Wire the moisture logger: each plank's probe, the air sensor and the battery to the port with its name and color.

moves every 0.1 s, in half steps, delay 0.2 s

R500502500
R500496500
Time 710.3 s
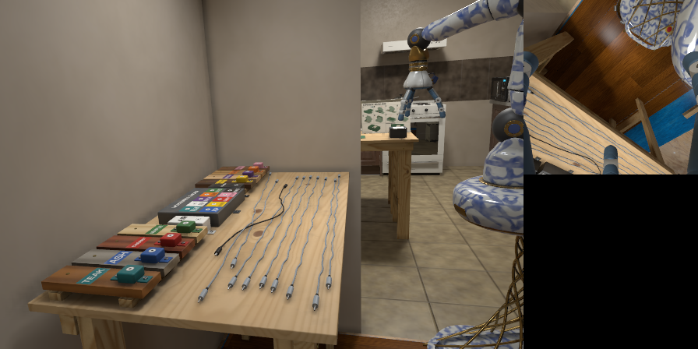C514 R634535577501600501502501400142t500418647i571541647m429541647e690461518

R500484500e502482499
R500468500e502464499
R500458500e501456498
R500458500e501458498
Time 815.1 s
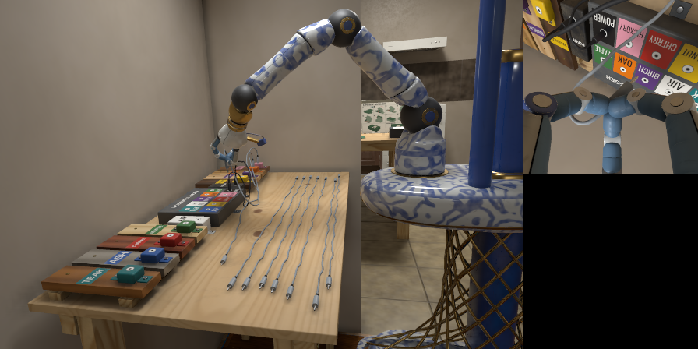C514 R466559546464573558442532425001t500491634i505503631m492507634e556471513

R485560530
R485560525
R489550521
R493536511
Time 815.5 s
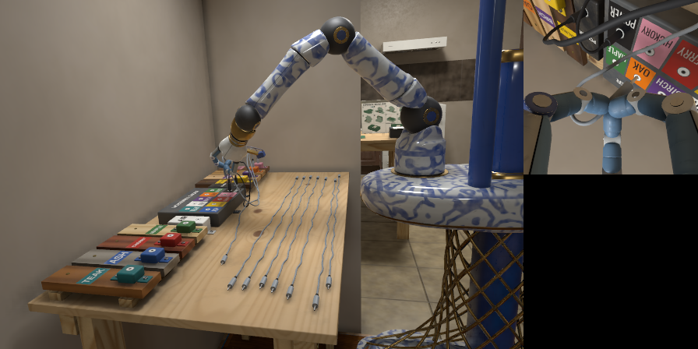C514 R463568552461567563445537426001t500491634i505503631m492507634e551476511

R499520505i496498498
R501508502t500505497i497498499m506495495
hold
R500502500
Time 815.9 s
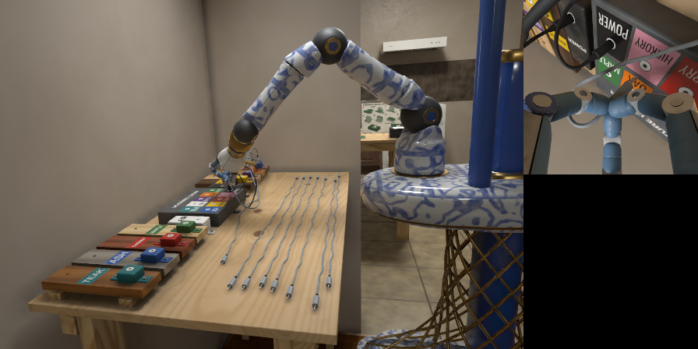C514 R462575555461567563445537426001t500491634i505503631m492507634e547481511

hold
R500504500
R504512500501500502500
R508518498502500503500
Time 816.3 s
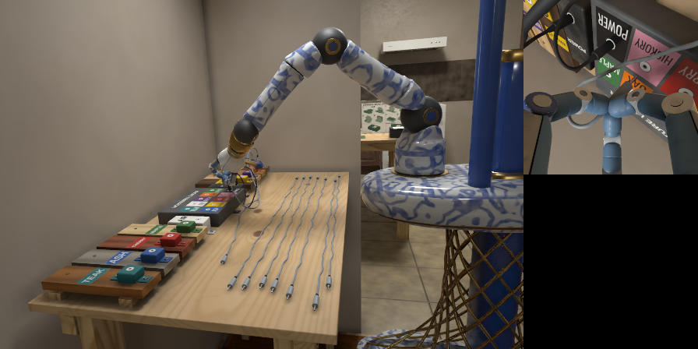C514 R461576555461567563445537425001t500491634i505503631m492507634e547481511

R503518498504500502500
R497516499
R495514503
R496512505
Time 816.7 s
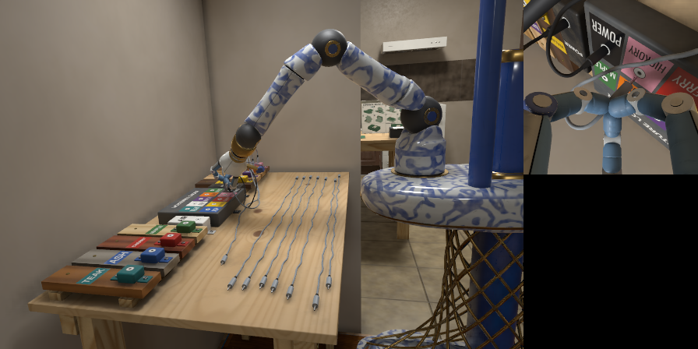C514 R462578555460566564444537426001t500491634i505503631m492507634e546482509

R497512502
R497510502
R500510500
R503510501
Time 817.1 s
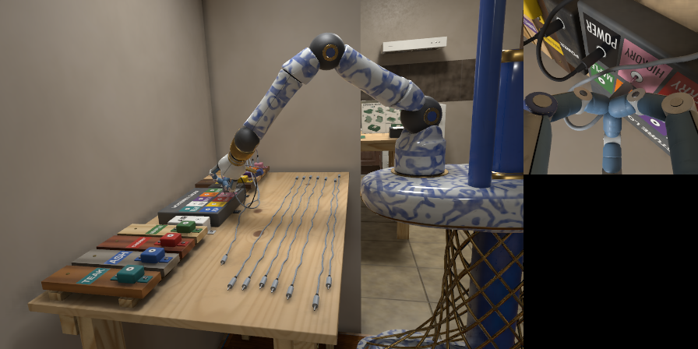C514 R461581556460565564444538426001t500491634i505503631m492507634e545485509

hold
Rt500506495i496498497m507494494
Rt500507495m508494493
Ri495497497
Rt500508495i494497496m510493492
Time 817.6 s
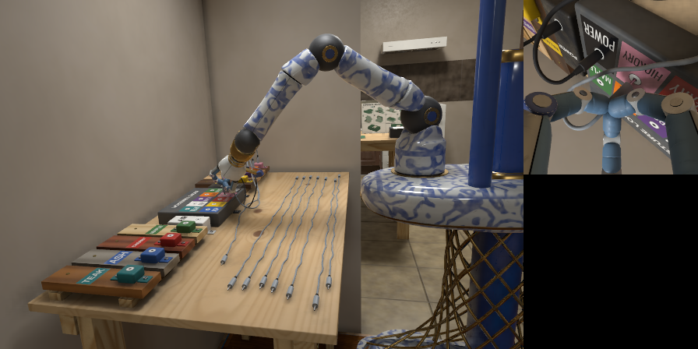C514 R461581556460565564444537426001t500491634i505503631m492506634e544485509

R500508500t500512491i489494491m515490487
R500512500t500514489i487492488m517489484
R502518499
R501522497
R499524498
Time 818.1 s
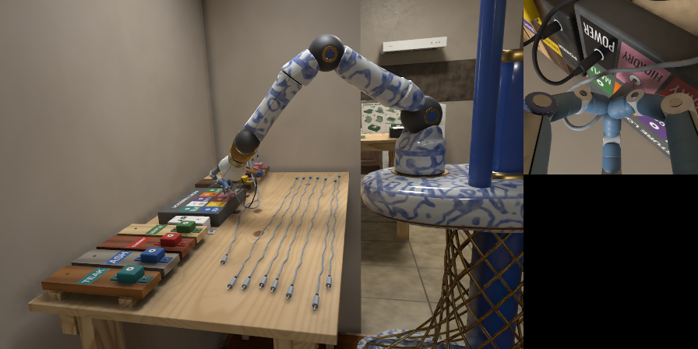C514 R461582556460565564444537426000t500491634i504503630m492506634e544486509

R500528500
R500532500
R498534501
hold
